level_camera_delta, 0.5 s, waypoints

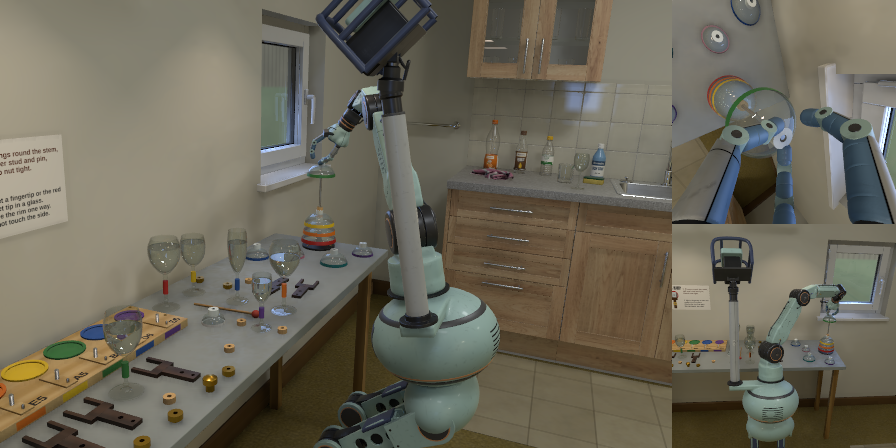R -45 281 2055, -54 82 17, -34 -40 85, 29, tips 0 -8 147, 25 14 147, -27 16 147. Base. Camera 611, 1 24 97, 100 -4 0

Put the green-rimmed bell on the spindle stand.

R500595500499500499486t500504497i500500500m508495497 B500500500
